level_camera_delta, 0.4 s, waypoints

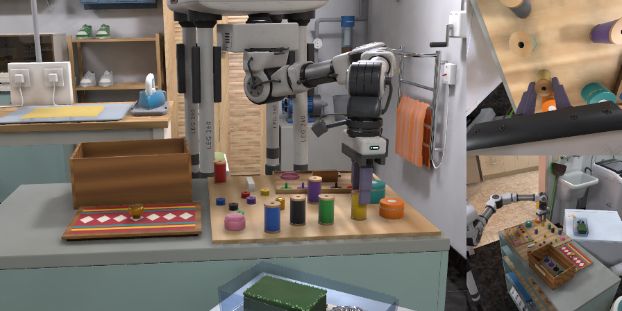R 243 335 1069, -1 100 0, -14 0 99, 29. Base. Camera 390, 0 23 97, 100 2 0

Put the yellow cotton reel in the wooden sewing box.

R484475510500500500471 B500500500
